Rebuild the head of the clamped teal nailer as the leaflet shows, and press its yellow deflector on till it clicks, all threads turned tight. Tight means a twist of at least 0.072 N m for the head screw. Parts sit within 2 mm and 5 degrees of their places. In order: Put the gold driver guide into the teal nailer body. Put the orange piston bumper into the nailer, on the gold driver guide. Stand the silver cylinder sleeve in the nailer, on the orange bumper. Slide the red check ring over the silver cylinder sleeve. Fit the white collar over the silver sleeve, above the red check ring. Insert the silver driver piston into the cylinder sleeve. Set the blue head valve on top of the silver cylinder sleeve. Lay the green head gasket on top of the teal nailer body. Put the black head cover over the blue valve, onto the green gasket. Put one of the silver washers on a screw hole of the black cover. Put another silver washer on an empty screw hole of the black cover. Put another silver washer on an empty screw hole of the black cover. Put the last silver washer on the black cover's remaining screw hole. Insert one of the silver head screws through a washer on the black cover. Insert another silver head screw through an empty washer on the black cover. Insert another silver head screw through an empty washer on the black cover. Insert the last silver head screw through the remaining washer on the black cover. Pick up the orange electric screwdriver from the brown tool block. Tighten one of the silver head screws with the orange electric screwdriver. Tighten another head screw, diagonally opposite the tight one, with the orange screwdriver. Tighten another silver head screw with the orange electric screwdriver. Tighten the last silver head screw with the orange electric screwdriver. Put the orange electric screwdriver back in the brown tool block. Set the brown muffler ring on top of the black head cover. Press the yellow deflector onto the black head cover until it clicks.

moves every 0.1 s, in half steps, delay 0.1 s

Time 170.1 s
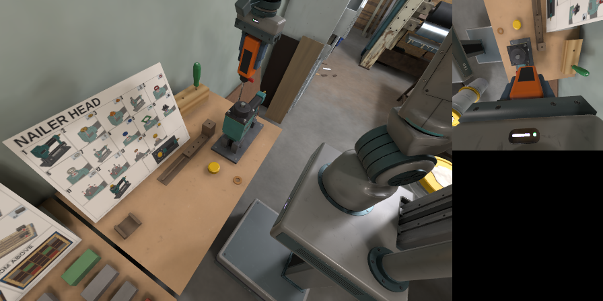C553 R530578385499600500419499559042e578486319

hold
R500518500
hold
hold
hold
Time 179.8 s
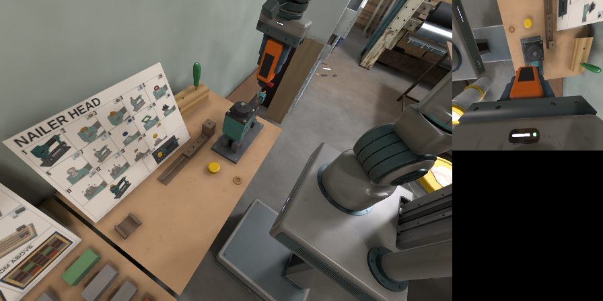C553 R542575377499600500419500559042e601483320

hold
hold
R500502500
R500506500
R500508500
R500506500
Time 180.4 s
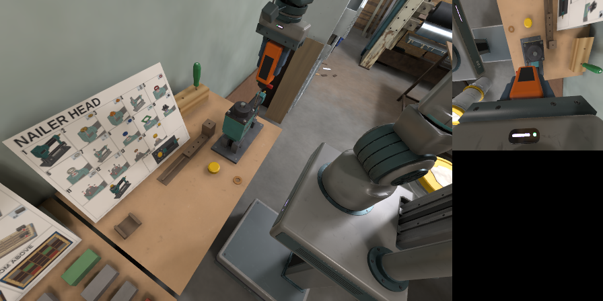C553 R542576377499600500419500559042e600483320

R500506500
R500508500
R500510500
R500510500
R500512500
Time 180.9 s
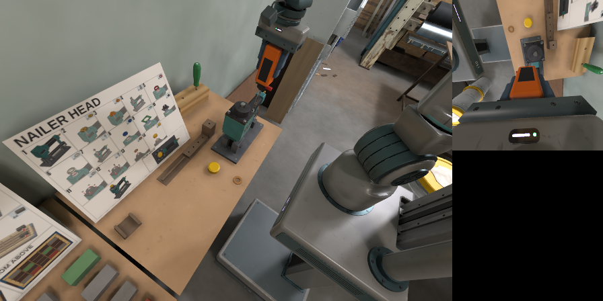C553 R542578377499600500419499559042e598483320

R500514500
hold
R500516500
hold
hold
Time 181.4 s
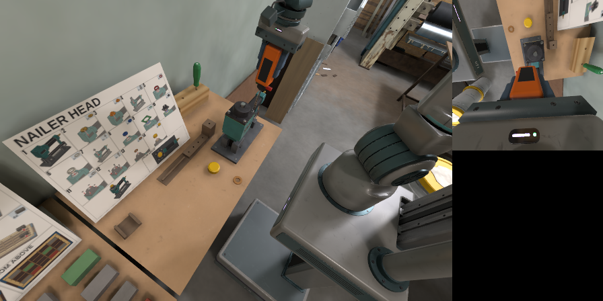C553 R542578377499600500419500559042e598483320

hold
hold
hold
R500516500
hold
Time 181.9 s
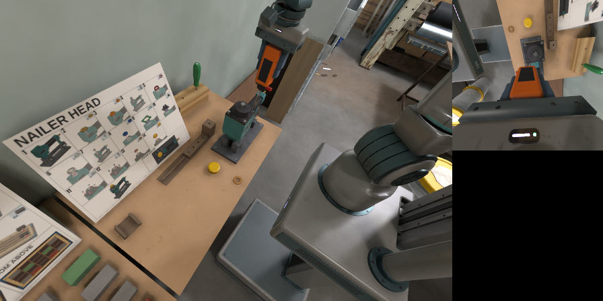C553 R542578377499600500419500559042e598483320

hold
hold
R500516500
hold
hold
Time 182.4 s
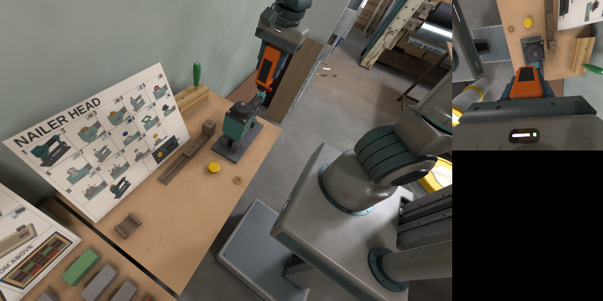C553 R542578377499600500419500559042e598483320

hold
R500516498
hold
hold
hold
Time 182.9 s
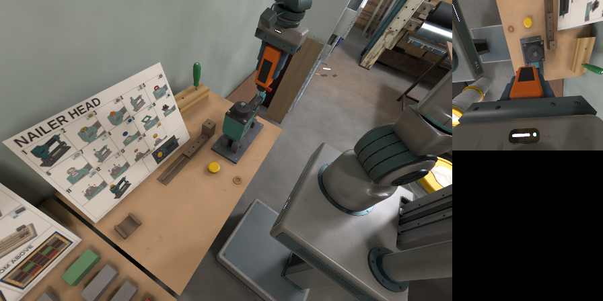C553 R542579377499600500419499559042e598483320

hold
R500514500
hold
hold
hold
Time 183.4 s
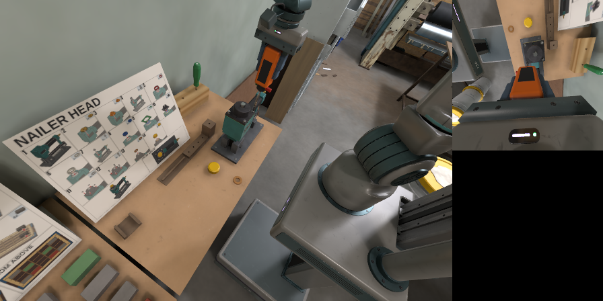C553 R542579377499600500419500559042e597483319

hold
hold
hold
hold
hold
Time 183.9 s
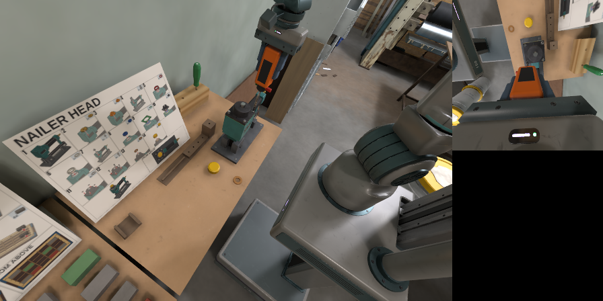C553 R542579377499600500418500558042e597483319

hold
hold
hold
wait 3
R500502500
R500490500
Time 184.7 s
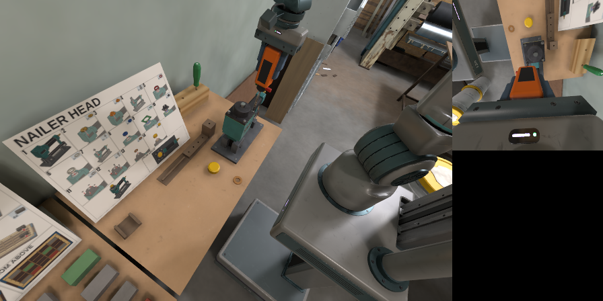C553 R542579377499600500418500558042e597483319

R500472500
R500454500
R488426496
R474418491
R440444487
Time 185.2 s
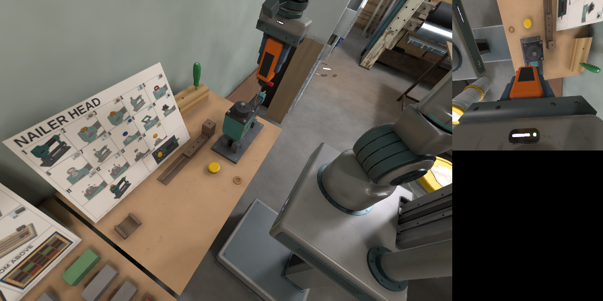C553 R541569376499600500420499559042e603482320

R416468480
R416500478e412508476
R432528483e414512476
R458544491e436512483
R480548498500500500500
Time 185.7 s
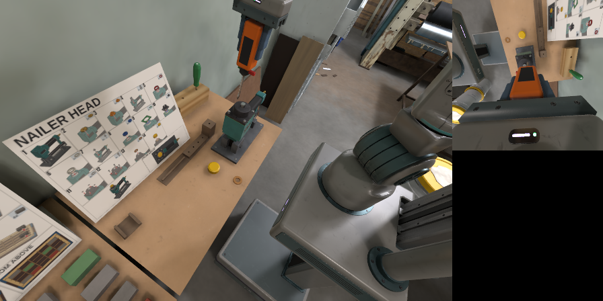C553 R523568372500600500419500559042e584485315

R496540500
R500526500
R502512498
hold
hold
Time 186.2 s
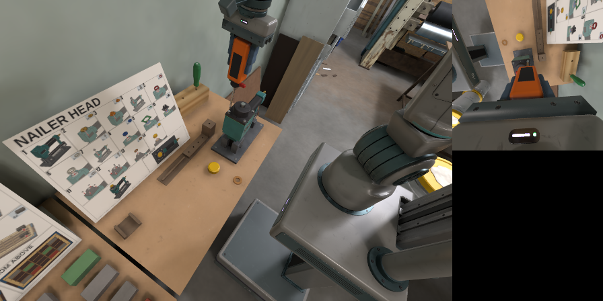C553 R522575372500600500419500559042e581485315

hold
R498502502
R500506502
R500508502
R500508500
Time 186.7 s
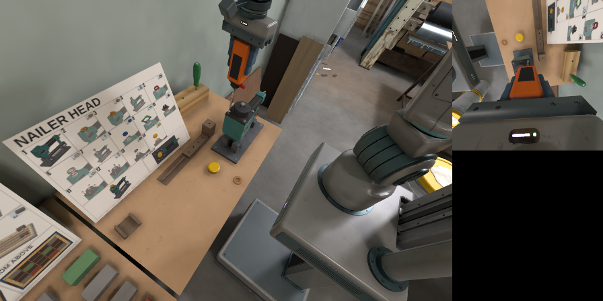C553 R522576372500600500419500559042e580486315

R500508500
R500508500
R502508500
R502512500
R500514500
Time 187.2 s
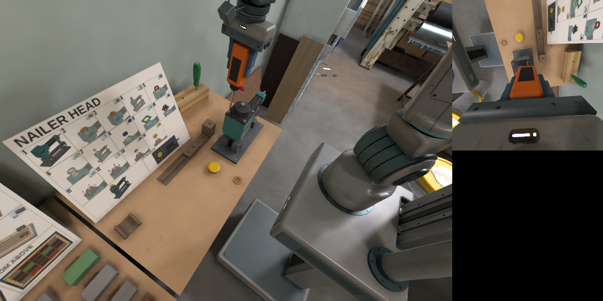C553 R522578372499600500419500559042e579486315

hold
R500516500
hold
hold
hold
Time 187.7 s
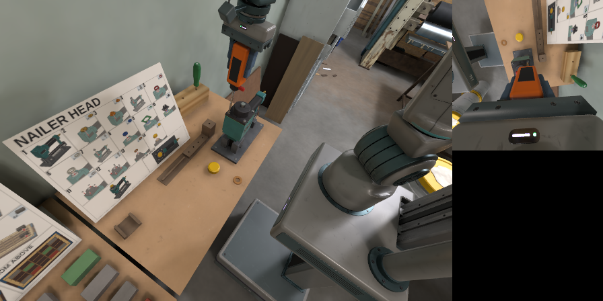C553 R522578372499600500419500559042e579486315

R500516500
hold
R500516500500500500500
hold
hold
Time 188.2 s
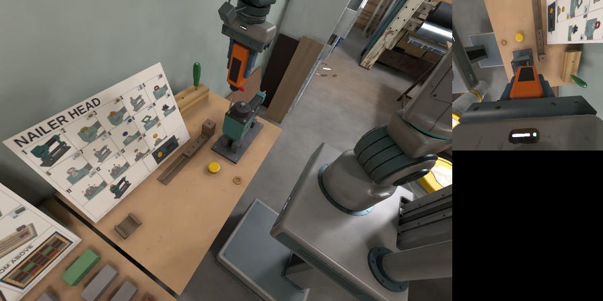C553 R522578372499600499419500559042e579486315

R500516500
hold
R500516500
hold
R500516500
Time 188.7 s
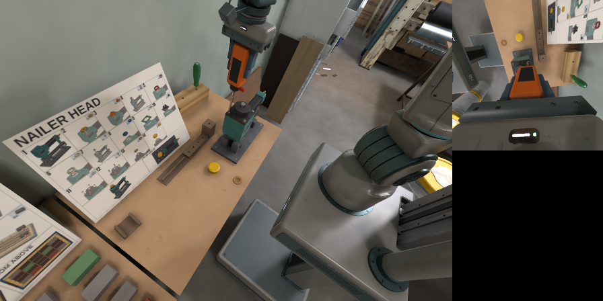C553 R522578372499600499419500559042e579486315

hold
R500516500
hold
hold
R500516500
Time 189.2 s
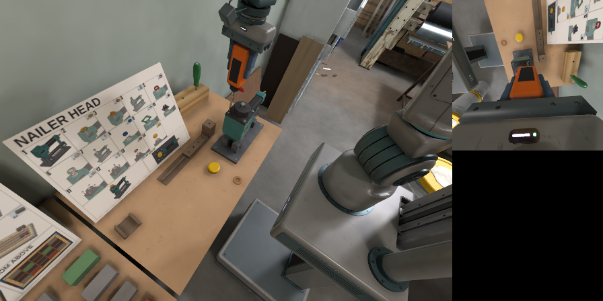C553 R522578372499600499419500559042e579486315

hold
hold
hold
hold
hold
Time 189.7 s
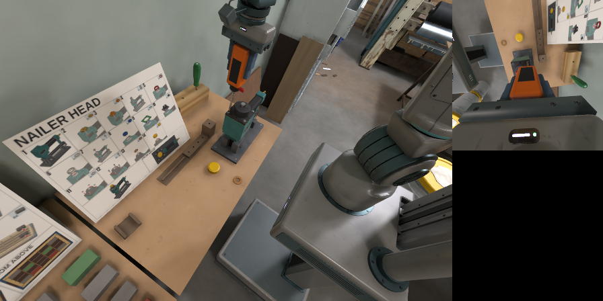C553 R522579372499600499419500559042e579486315

hold
hold
hold
hold
R500512500
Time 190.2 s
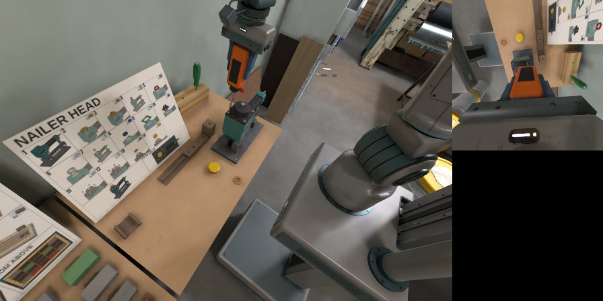C553 R522579372499600500418500558042e579486315

hold
hold
R500502500
R500490500
R500472500
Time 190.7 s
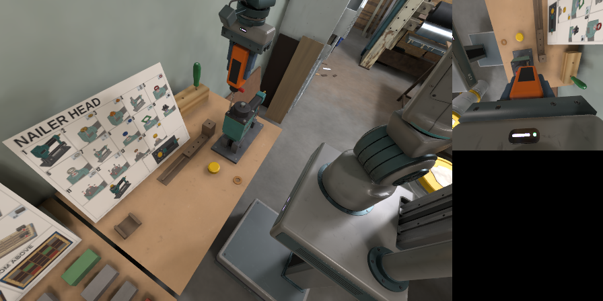C553 R522579372499600500418500558042e579486315

R498456502
R486444518
R469456535
R447502557
R434528569
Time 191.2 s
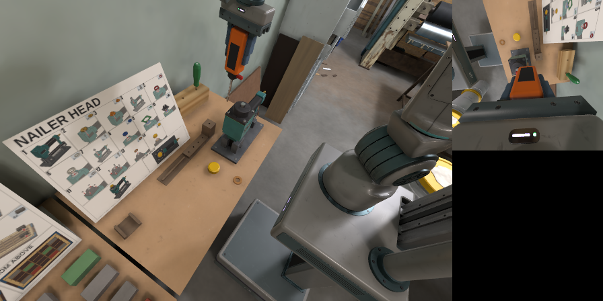C553 R516572379499600499419500559042e572488316

R434540573
R436546575
R436550575
R436550573
R438550571
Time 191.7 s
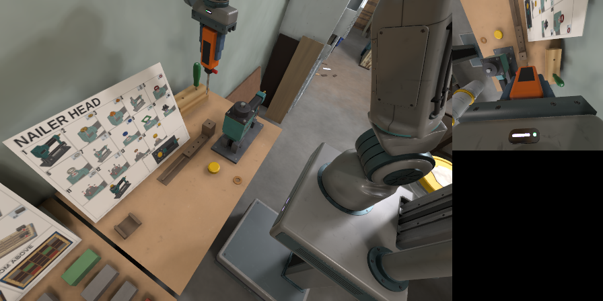C553 R499583397500600499419500559042e548503327

R438552571
R436556571
R438556569
R447554561
R455552551
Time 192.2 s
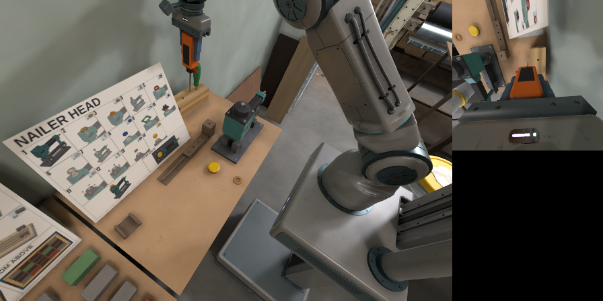C553 R484597415500600499419500559042e534522344

R465548539
R475544527
R488534514
R496522504
R500510498
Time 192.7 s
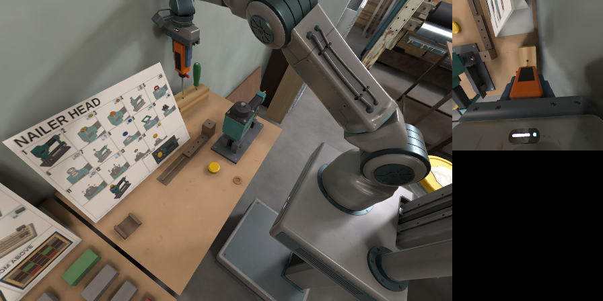C553 R478607421500600500419500559042e530533351

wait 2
R500498500
hold
R500500500
R500504500
R500508498
R502510498
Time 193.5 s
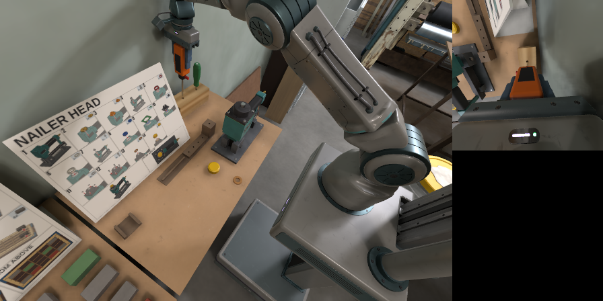C553 R478609421499600500419500559042e530534351

R502510500e494508496
R500510500
R500508500
hold
R502498500
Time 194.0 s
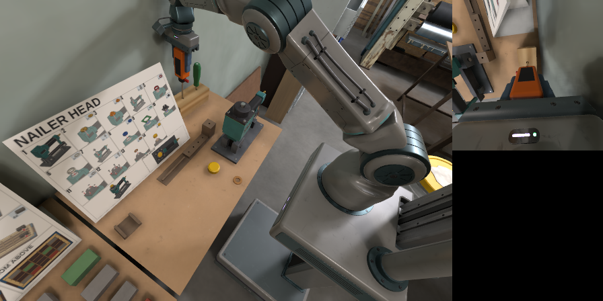C553 R478612421500600500419500559042e529535350

hold
R500498500
R500500500
R500512500
R500528500
R502544500
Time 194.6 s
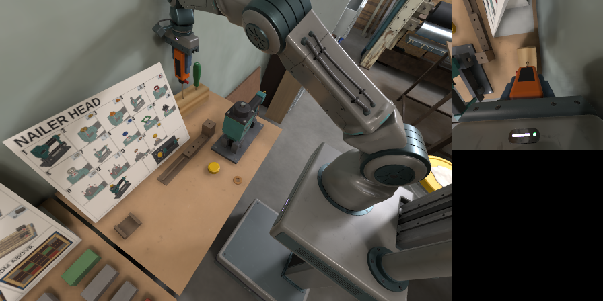C553 R478615421500600500419500559042e528536351

R502550500
R502546500
R500536500
R500522500
R500514498
